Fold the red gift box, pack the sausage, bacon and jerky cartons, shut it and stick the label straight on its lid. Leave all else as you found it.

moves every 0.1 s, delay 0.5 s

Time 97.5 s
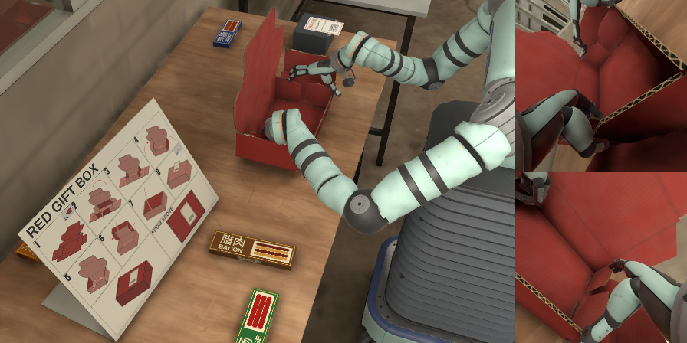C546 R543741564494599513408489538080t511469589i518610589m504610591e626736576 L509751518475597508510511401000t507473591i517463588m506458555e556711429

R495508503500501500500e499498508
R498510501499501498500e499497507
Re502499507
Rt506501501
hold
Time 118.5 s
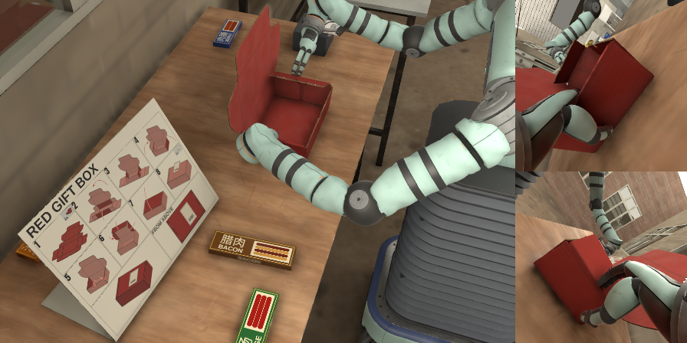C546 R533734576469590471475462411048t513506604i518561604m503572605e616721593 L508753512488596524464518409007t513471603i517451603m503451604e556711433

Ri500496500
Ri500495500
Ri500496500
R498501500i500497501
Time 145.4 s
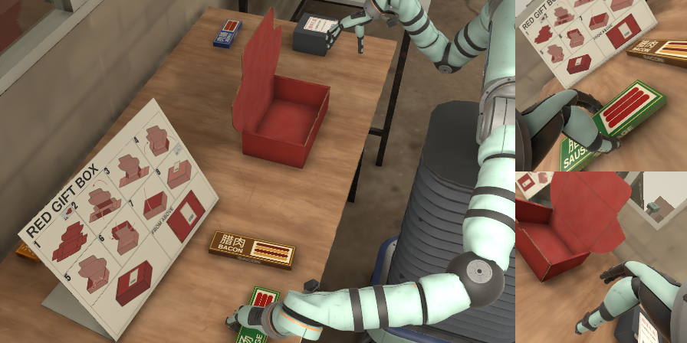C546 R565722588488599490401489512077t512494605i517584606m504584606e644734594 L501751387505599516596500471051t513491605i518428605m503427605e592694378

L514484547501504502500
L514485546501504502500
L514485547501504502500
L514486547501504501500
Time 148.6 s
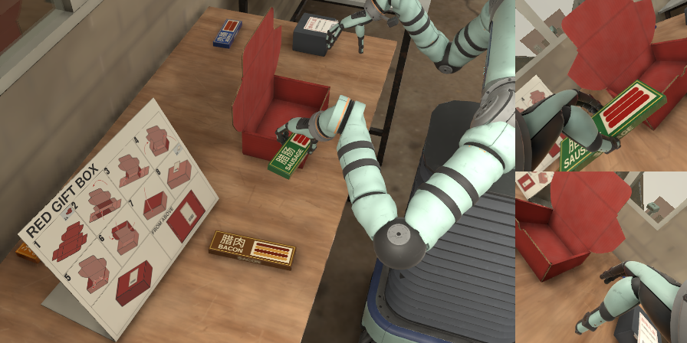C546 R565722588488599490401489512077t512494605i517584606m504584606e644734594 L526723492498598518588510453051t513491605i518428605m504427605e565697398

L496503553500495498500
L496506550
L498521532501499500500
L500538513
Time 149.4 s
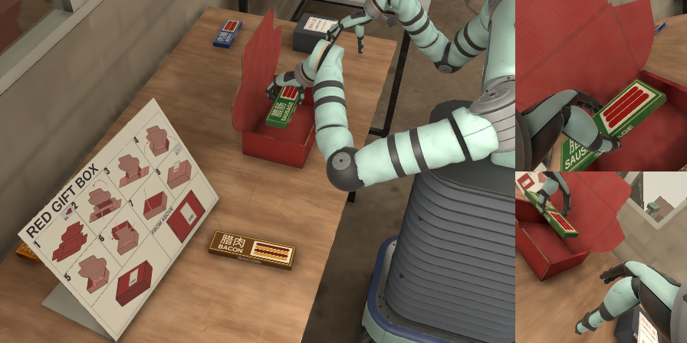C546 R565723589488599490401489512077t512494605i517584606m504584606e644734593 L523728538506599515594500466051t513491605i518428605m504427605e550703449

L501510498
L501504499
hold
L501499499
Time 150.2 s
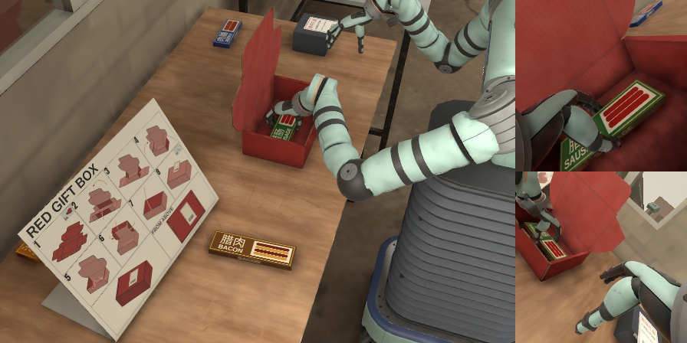C546 R565722589488599490401489512077t512494605i517584606m504584606e644734593 L523753540506599516594500467051t513491605i518428605m504427605e556713451

hold
L501497498
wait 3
Lt500491499i500506500m500502500
Lt499500500i500501500m500501500
Lt500501500i500499500m500499500
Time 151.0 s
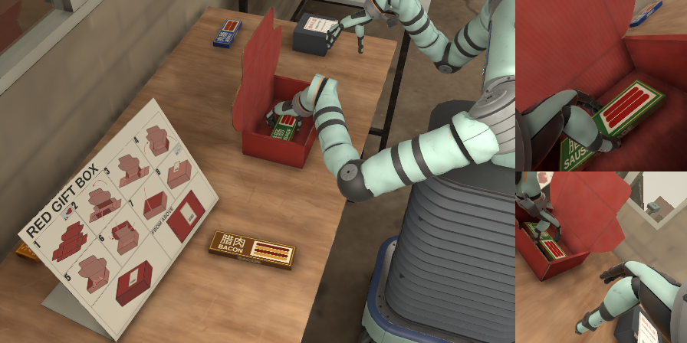C546 R565723589488599490401489512077t512494605i517584606m504584606e644734593 L523753540506599516594500467051t513491605i518428605m504427605e556714451

Lt500501500i500498500m500498500
Lt501501500i500497500m500497500
Lt500502500i500497500m500497500
L500499499t500510500i500492500m500492500
Lt500511500i500491500m500491500
Lt500509500
Lm500497500
hold
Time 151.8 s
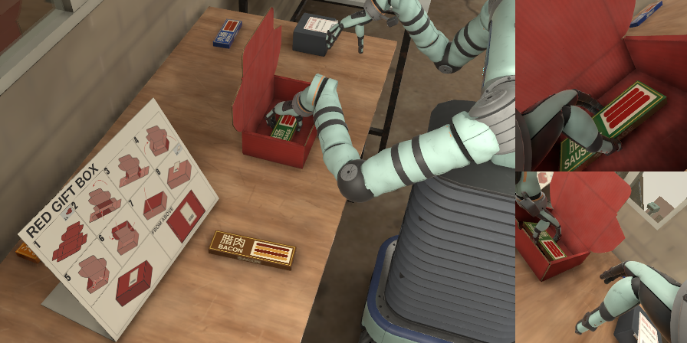C546 R565722589488599490401489512077t512494605i517584606m504584606e644734593 L523753540506599516594500467057t513494605i518425605m504425605e556714451

hold
hold
hold
L501489500e495494501
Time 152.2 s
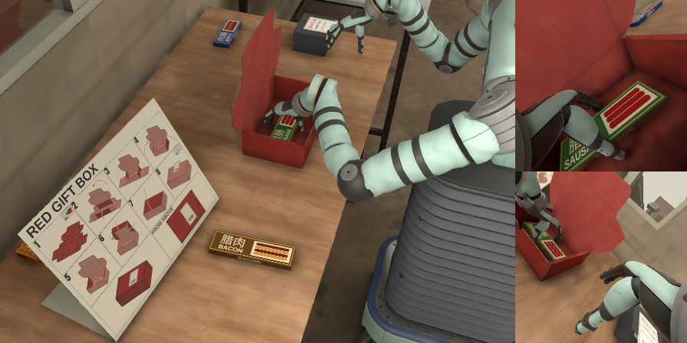C546 R565723589488599490401489512077t512494605i517584606m504584606e644734593 L523753540506599516594500467077t513505605i518416605m504416605e556714451

L501473500
L501462499
L501458499
L501459499
L501459500
L505466488499504501500
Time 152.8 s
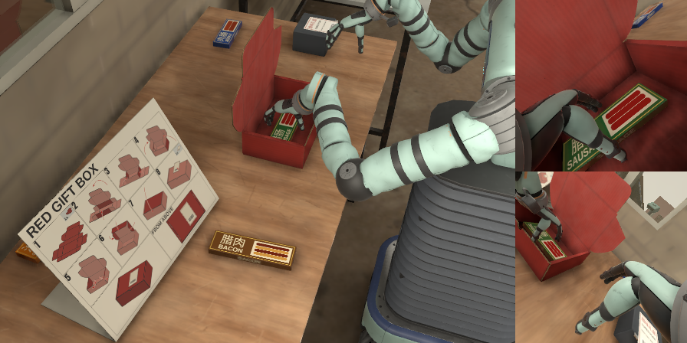C546 R565723589488599490401489512077t512494605i517584606m504584606e644734593 L523750540506599516594500467078t513506605i518416605m504416606e556713451

L513479468498510503500e495492467
L517489454498514504500
L516493448497516504500
L512494449497517504500
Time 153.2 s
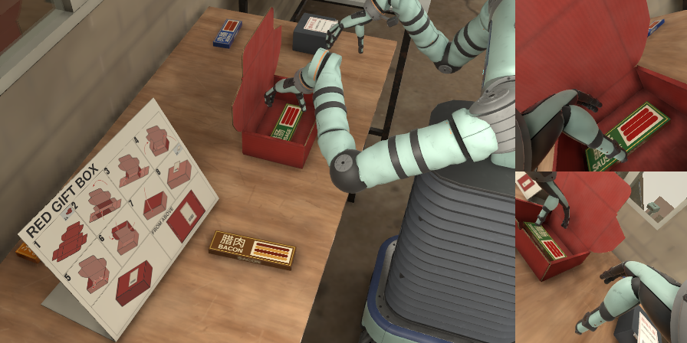C546 R565722589488599490401489512077t512494605i517584606m504584606e644734594 L523732540505599516594500467078t513506605i518416605m504416606e552707452

L508495452497518504500
L504497454497518504500
L500498457497518504500
L497499459497518504500
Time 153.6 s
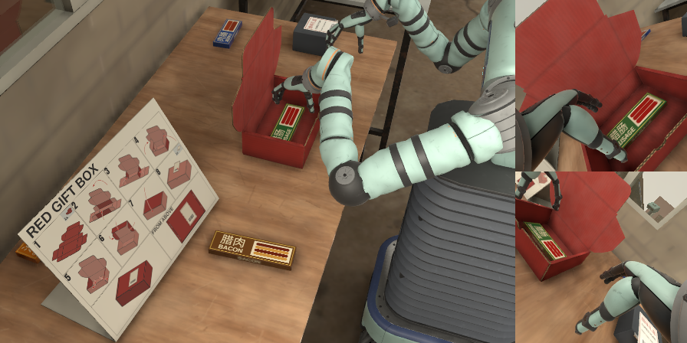C546 R565723589488599490401489512077t512494605i517584606m504584606e644735593 L528724525502599513588504452078t513506605i518416605m504416606e550703439

L494501460497518504500
L491502462497518504500e521489468
L488502464497518504500
L486503465497517505500
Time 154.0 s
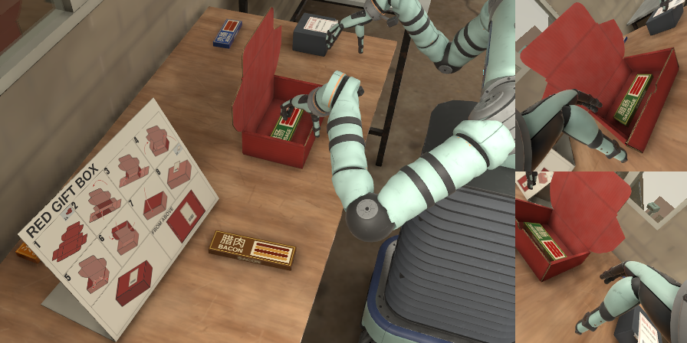C546 R565722588488599490401489512077t512494605i517584606m504584606e644734593 L530722504498600509572508431078t513506605i518416605m504416606e555700415

L485504467497517505500
L484504468497518505500
L483504468497518505500
L482505469497518505500
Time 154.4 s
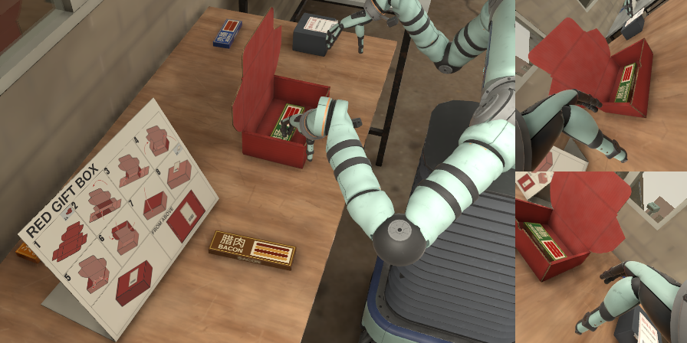C546 R565722588488599490401489512077t512494605i517584606m504584606e644734593 L526723487494600506549509413078t513506605i518416605m504416606e564694398

L482506469497518505500
L483506469497517506500
L484505469497517506500
L486505469496518505500
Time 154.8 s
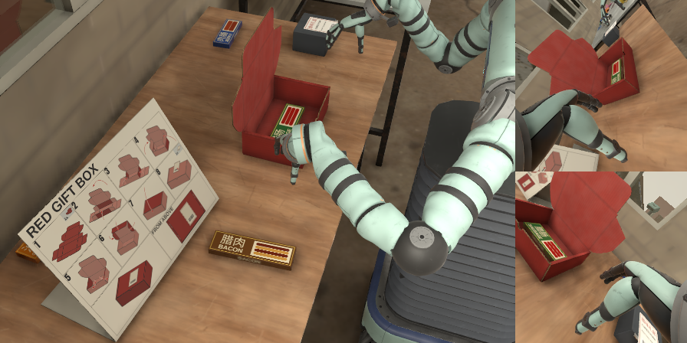C546 R565722588488599490401489512077t512494605i517584606m504584606e644734593 L518725473488599505524508403078t513506605i518416605m504416606e570689390

L487505469496518505500
L487506464497514504500
L488506457498508503500
L492504463
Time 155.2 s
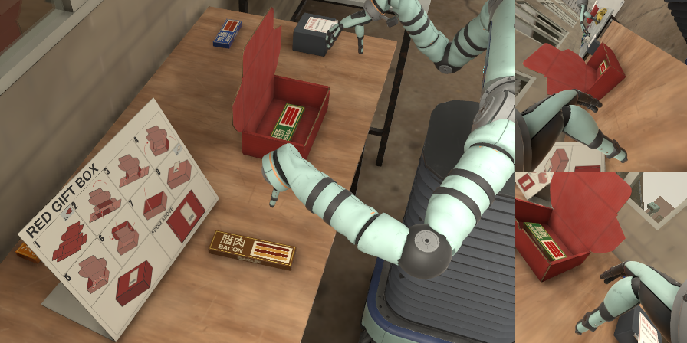C546 R565722588488599490401489512077t512494605i517584606m504584606e644734593 L510728459481598506496506400078t513506605i518416605m504416606e572690388

L497501482498501501500
hold
L501498501499500500500
hold
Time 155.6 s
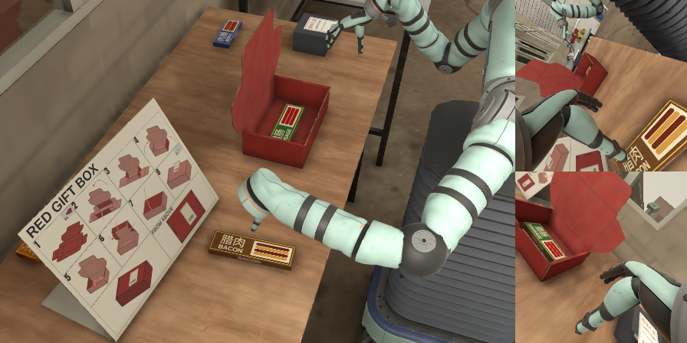C546 R565722588488599490401489512077t512494605i517584606m504584606e644734593 L503732443477597508473502404078t513506605i518416605m504416606e571690390

hold
hold
hold
L502498502
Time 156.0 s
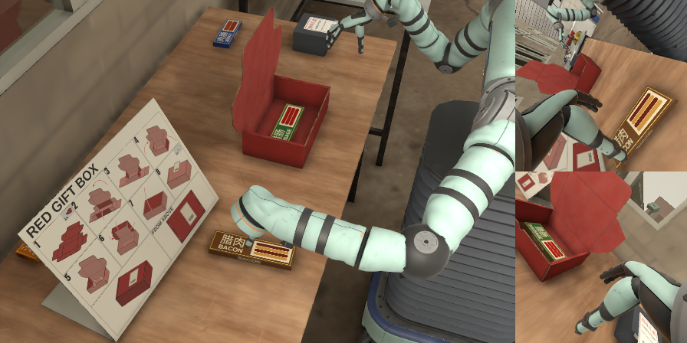C546 R565722588488599490401489512077t512494605i517584606m504584606e644734593 L501733436476597507471500404078t513506605i518416605m504416606e571690389

hold
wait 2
L498516501500498500500
L496533501500497500500
L497538501500497500500
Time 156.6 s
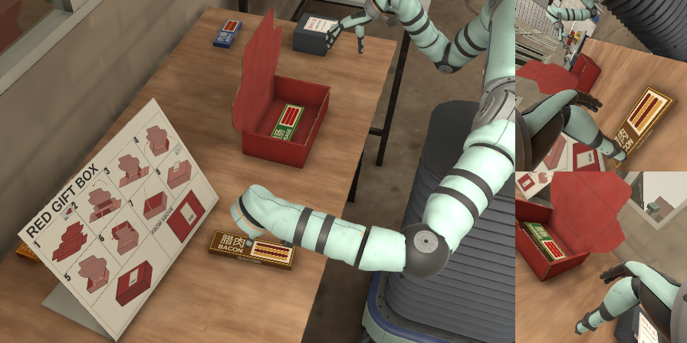C546 R565722588488599490401489512077t512494605i517584606m504584606e644734593 L501733436476597507471500404078t513506605i518416605m504416606e571690389

L499536501
L501527500
L502515500
L502507501
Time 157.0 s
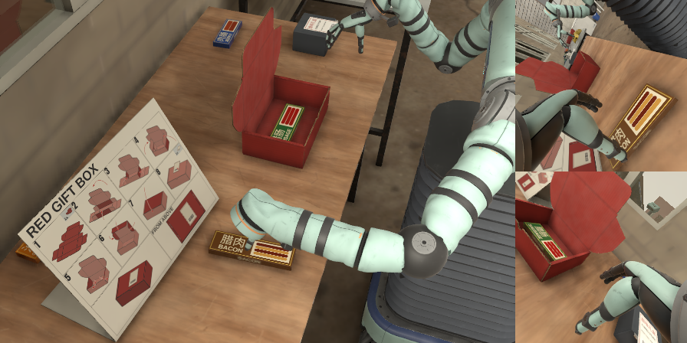C546 R565722588488599490401489512077t512494605i517584606m504584606e644734593 L500738436476597507473500404078t513506605i518416605m504416606e571692390

L502503501
hold
hold
hold
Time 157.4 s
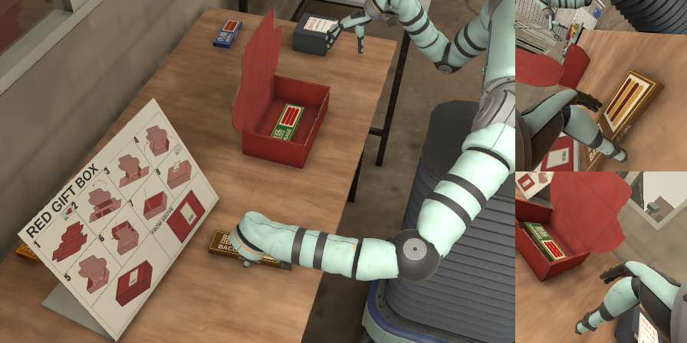C546 R565722588488599490401489512077t512494605i517584606m504584606e644734593 L499752436476597507475500403078t513506605i518416605m504416606e571700394

Lt500496500i500506500m500504500
hold
Lt500496500i500505500m500504500
Lt500497500i500505500m500504500
Lt500497500i500505500m500505500
Lt499497500i500505500
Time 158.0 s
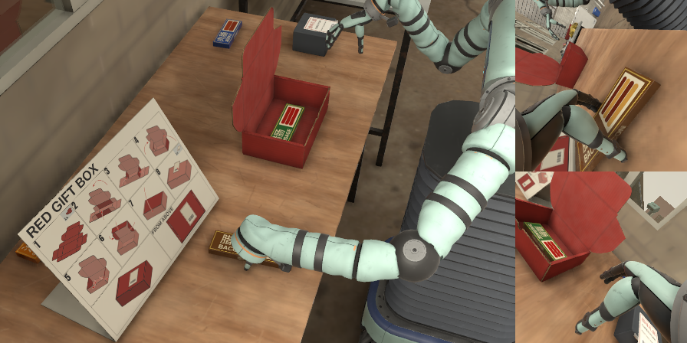C546 R565722588488599490401489512077t512494605i517584606m504584606e644734593 L500754437476597506475500403078t513506605i518416605m504416606e571702395

Lt499497500i500499500m500505500
Lt500497500i500499500m500505500
Lm500505500
Lt500497500m499500500
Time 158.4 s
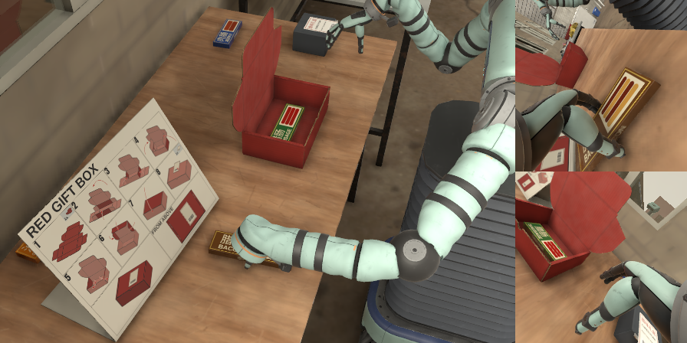C546 R565722588488599490401489512077t512494605i517584606m504584606e644734593 L500754437476597506475500403067t513501605i518423605m504420606e571702395

Lm500499500
Lt500497500
hold
Lt500497500
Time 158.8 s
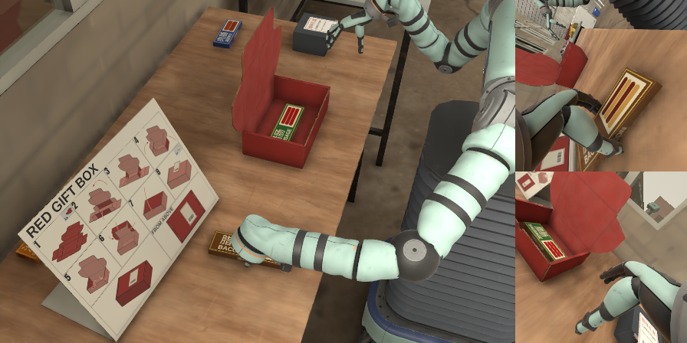C546 R565722588488599490401489512077t512494605i517584606m504584606e644734593 L500754437476597506475500403060t513497605i518425605m504426606e571702395

Lt500498500i500503500m500502500
Lt500492499i500507500m500504499
Lt501486499i500510500m500506499
Lt501485499i500509500
Lt501483498i500511499m500508499
hold
Lm500508499
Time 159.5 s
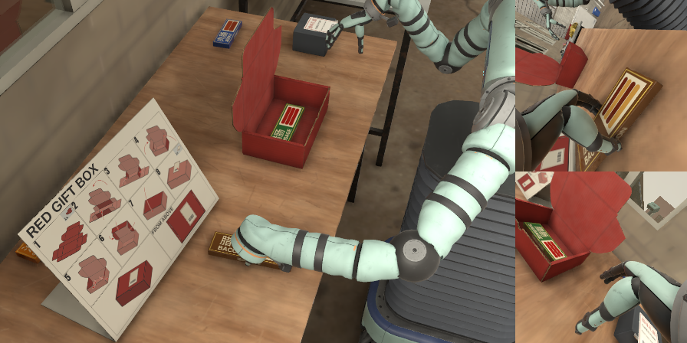C546 R565722588488599490401489512077t512494605i517584606m504584606e644734593 L500754436476597506475500403056t513494605i518425605m504426606e571702395

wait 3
L501495500
L501489500
L501479501
L501469501
L504466505500496500500
L510473514500488500500
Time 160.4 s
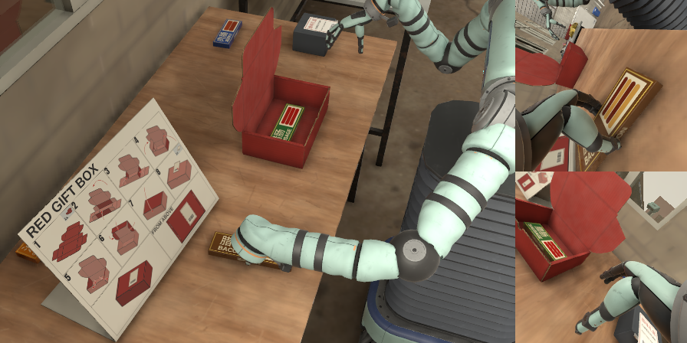C546 R565722588488599490401489512077t512494605i517584606m504584606e644734593 L500754437476597506475500403051t513492605i518429605m504428605e571702395

L514480520501483501500
L515482522502482501500
L513483521502482501500
L512485520501482500500
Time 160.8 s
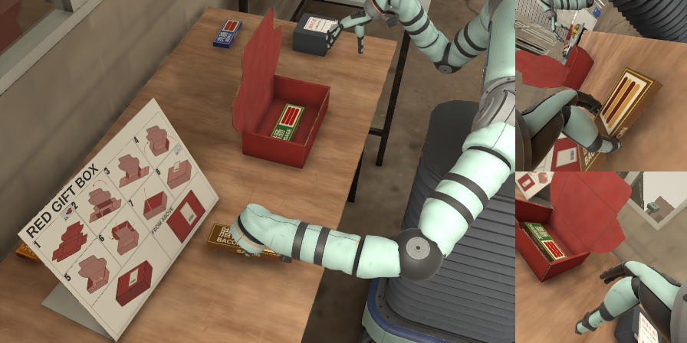C546 R565722588488599490401489512077t512494605i517584606m504584606e644734593 L499744437476597506476500403051t513492605i518429605m504429605e571698393

L512486520501482500500
L512486519501482501500
L512487518501482501500
L512487517502482500500e498498501
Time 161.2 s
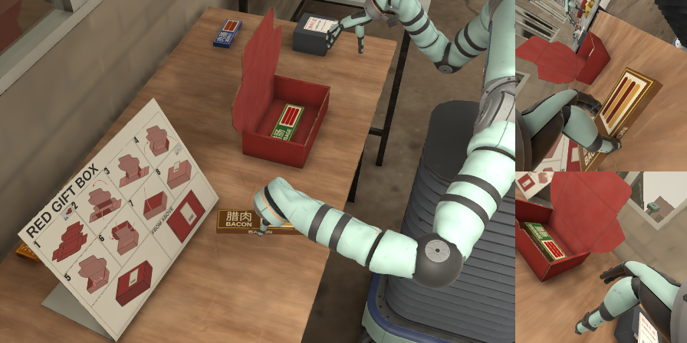C546 R565722588488599490401489512077t512494605i517584606m504584606e644734593 L505736445474597500501500400051t513492605i518429605m504429605e576692386

L511488517502482500500
L511489516501482501500
L510490516501482501500
L510491516501481500500
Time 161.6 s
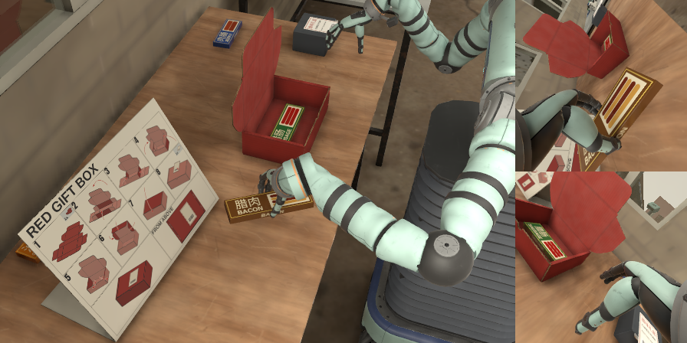C546 R565722588488599490401489512077t512494605i517584606m504584606e644734593 L510731453474596493529501404051t513492605i518429605m504429605e578686383

L509491515501481500500
L509491514501482501500
L509492514501482501500
L509492514501481500500
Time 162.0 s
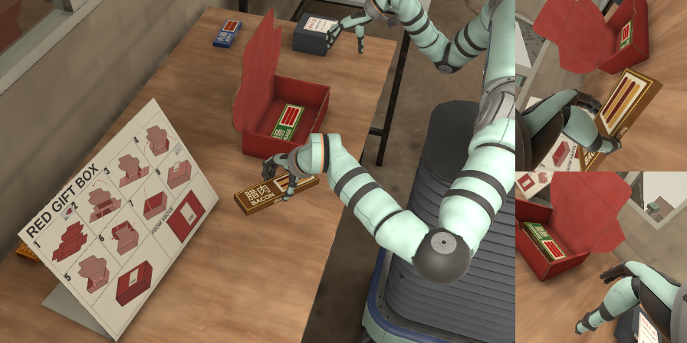C546 R565722588488599490401489512077t512494605i517584606m504584606e644734593 L514727460476596488554503416051t513492605i518429605m504429605e577685383

L507493511501486500500
L503496505500494500500
hold
L502498500500500500500
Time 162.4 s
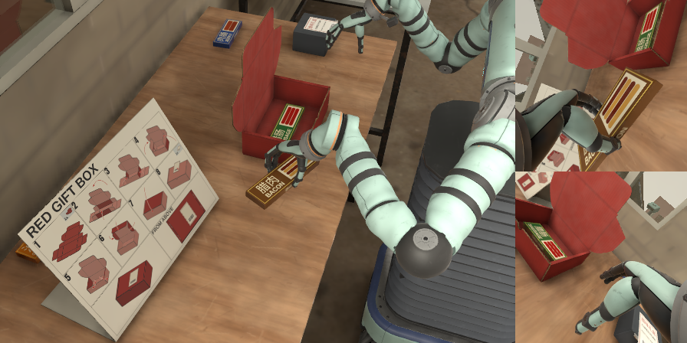C546 R565722588488599490401489512077t512494605i517584606m504584606e644734593 L518724466479596483576505435051t513492605i518429605m504429605e572689388

L502498500
hold
hold
L501499522500497499500t499483498
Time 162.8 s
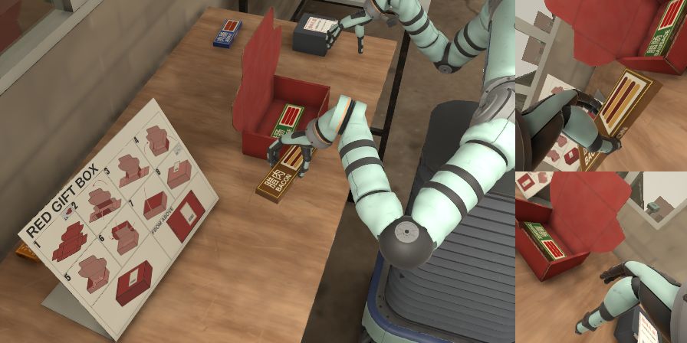C546 R565723588488599490401489512077t512494605i517584606m504584606e644734593 L520722469482596480585505448051t513492605i518429605m504429605e566692394

L502500543500495499500
L502500552499495499500
L502500552500494499500
L503499551500494499500
L504499550500495499500
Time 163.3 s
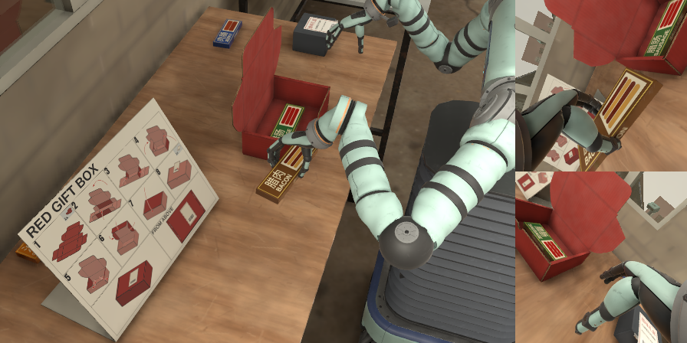C546 R565722588488599490401489512077t512494605i517584606m504584606e644734593 L520722469482596480585505448051t513492605i518429605m504429605e566692394

L503500550500495499500
L503501550500495499500e494505556
L503501550501495499500
L503501550501496499500t502483498
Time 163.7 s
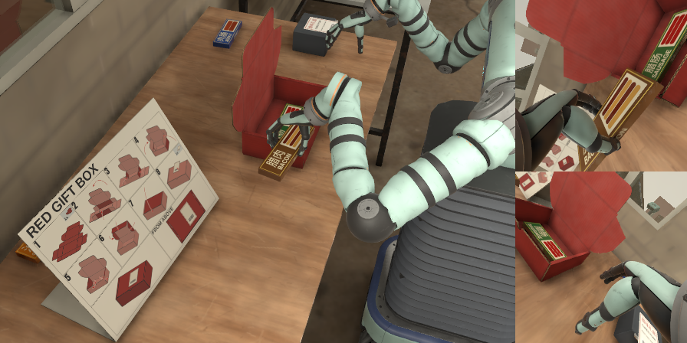C546 R565723589488599490401489512077t512494605i517584606m504584606e644734593 L520723490486597478590503456051t512492604i518429605m504429605e554699416

L502502549
L502504546
L502515535
L502527521
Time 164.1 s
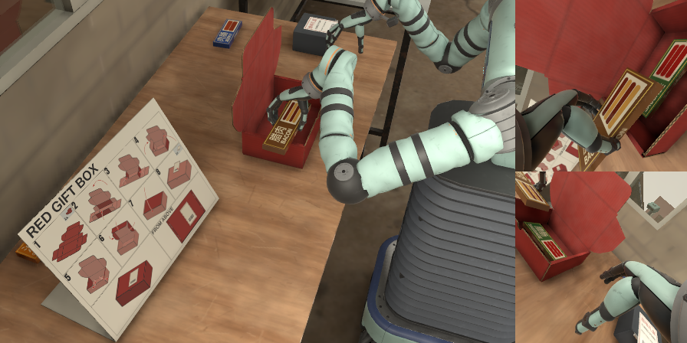C546 R565722588488599490401489512077t512494605i517584606m504584606e644734593 L521724512490597476593500463051t512492604i518429605m504429605e548701442

L501538508
L500543501
L500533498
L501519497
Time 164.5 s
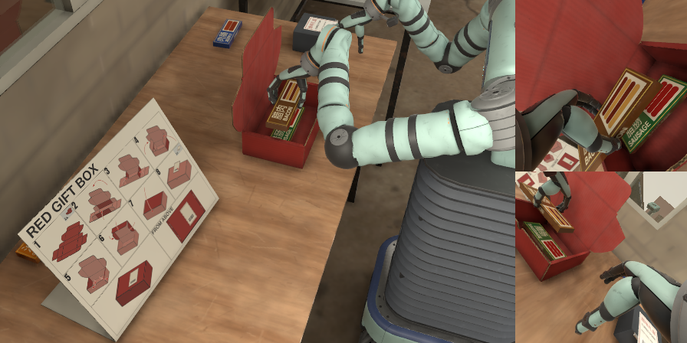C546 R565723589488599490401489512077t512494605i517584606m504584606e645734593 L522726534492597475594499467051t513492604i518429605m504429605e550699464

L501510497
L501505498
L500501499e498497500
hold
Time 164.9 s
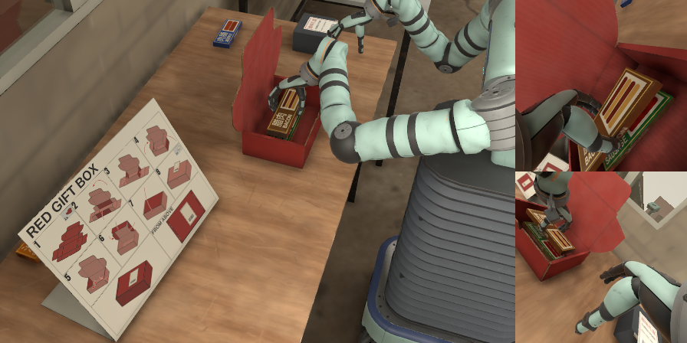C546 R565723589488599490401489512077t512494605i517584606m504584606e645734593 L523742541492597475594500467051t513492604i518429605m504429605e554703469

hold
hold
hold
hold
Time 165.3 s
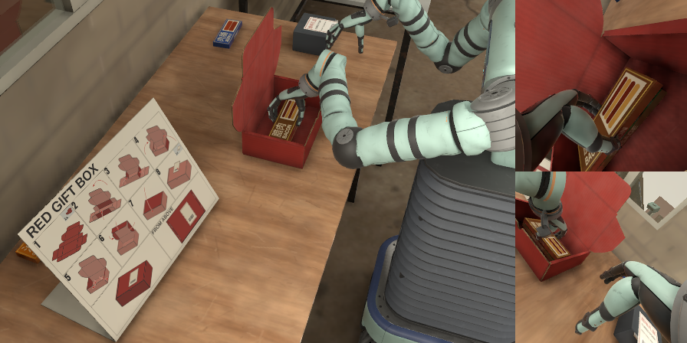C546 R565722589488599490401489512077t512494605i517584606m504584606e645734593 L523749540492597476594500467051t513492604i518429605m504429605e555706468

L501498498
L501498497
Lt499483498i499510499
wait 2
Lt500491500i500505500m500504500
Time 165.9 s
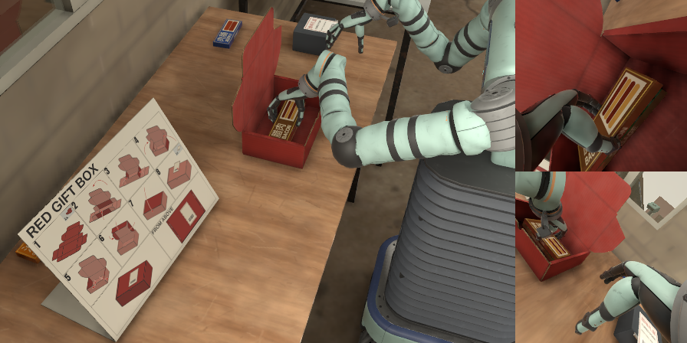C546 R565723589488599490401489512077t512494605i517584606m504584606e644734593 L523749541492597476594500467051t513492604i518429605m504429605e554705468

Lt501500500i501500500m501500500
Lt501501500i500499500m500499500
Lt501501500i500498500m500498500
Lt500501500i500498500m500498500
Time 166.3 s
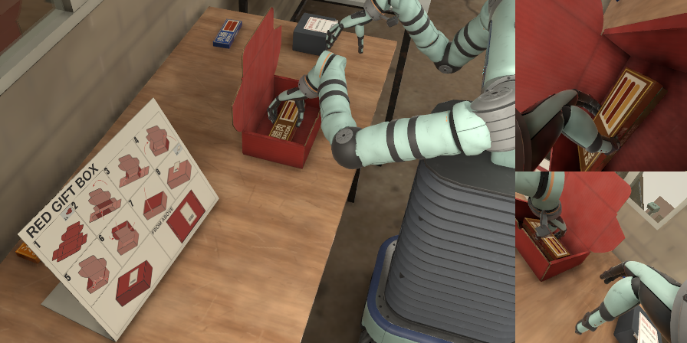C546 R565723589488599490401489512077t512494605i517584606m504584606e644734593 L523749540492597476594500467051t512492604i517429605m504429605e554705467

Lt500502500i500497500m500497500
Lt500508500i500492500m500492500
L500499499t500508500i500492500
hold
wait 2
